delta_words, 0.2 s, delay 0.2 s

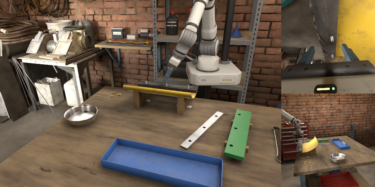R 124 405 1059, -39 90 16, -37 0 -93, 77. Base. Camera 529, -2 43 90, 100 4 0

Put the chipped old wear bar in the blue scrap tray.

R down 39 tipaway 0
